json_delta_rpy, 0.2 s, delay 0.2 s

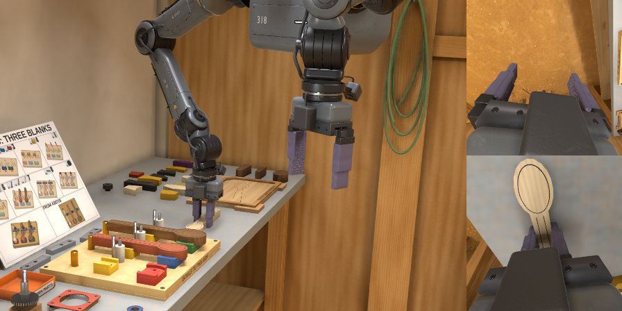R 74 -311 874, 0 0 -100, 59 -80 0, 25. L 317 378 1194, 0 0 -100, 0 -100 0, 94. Base. Camera 1069 1159 1456, -58 -78 -22, -81 59 4

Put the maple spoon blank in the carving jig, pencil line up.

{"right": {"position": {"x": -0.1, "y": -0.3, "z": 10.0}, "grip": 0.00}}
